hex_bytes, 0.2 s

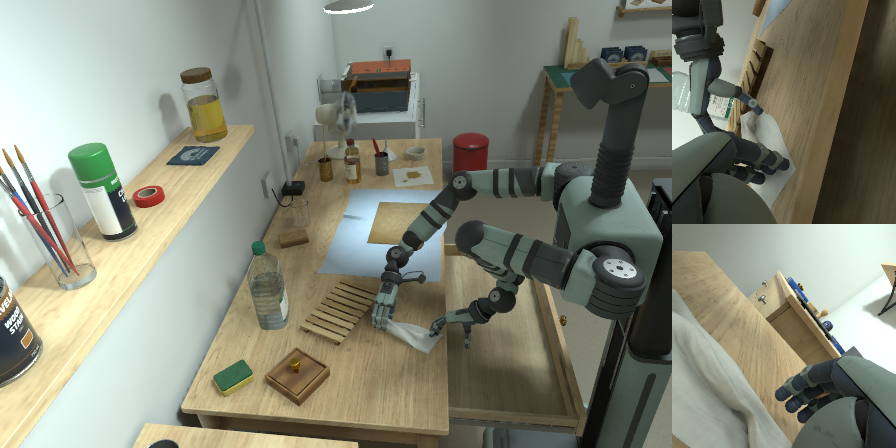R 41 1053 1060, -16 93 -34, -37 -37 -85, 53, tips 13 7 105, 18 72 106, 3 72 105, -11 72 103. L 217 1071 997, -27 94 -20, 86 14 -50, 81, tips 12 10 103, 18 -81 107, 3 -90 105, -11 -90 103. Base. Camera 1858, -6 54 84, 99 10 0

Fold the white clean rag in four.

8008008008008008005318008008008008008008008008008008008007E28258028187FA8480198008008007FB7EB7F5800800800800800800800800800
